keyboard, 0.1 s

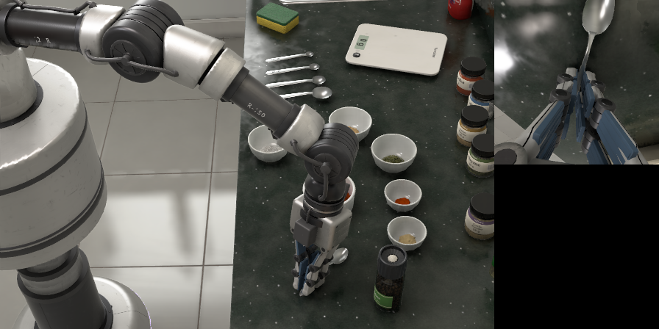R 43 1003 753, -14 98 -15, 73 0 -68, 7. Camera 1029, -4 69 72, 100 6 0

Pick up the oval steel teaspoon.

> z15
